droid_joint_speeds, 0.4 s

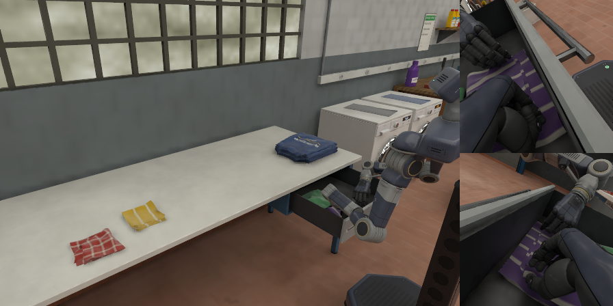R joints 56 33 -84 72 90 -87 -83, 338 -95 660, -33 24 -91, -12 95 29, 10, tips 15 34 124, 21 59 125, 4 59 125, -12 57 122, -27 59 109. L joints 69 22 -92 88 61 -86 -65, 310 86 638, -26 0 -97, 0 100 0, 0, tips 21 -44 80, 18 -41 122, 6 -43 75, -10 -40 66, -22 -39 59. Torso joints 490. Base. Camera -355 1397 1611, 72 -57 -40, -62 -79 0

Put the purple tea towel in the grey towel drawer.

[0.01, 0.00, 0.00, -0.01, 0.00, -0.01, -0.02, 1.00, 0.003, 0.030, -0.011, 0.000, -0.012, -0.005, 0.000, -0.005, -0.003, 0.000, -0.006, 0.000, 0.000, -0.006, 0.000, 0.00, 0.00, 0.00, 0.00, 0.00, 0.00, 0.00, 1.00, 0.000, 0.000, 0.000, 0.003, 0.004, -0.003, 0.000, 0.000, 0.000, 0.000, 0.000, 0.000, 0.000, 0.000, 0.000, 0.000, 0.000, 0.000, 0.000]
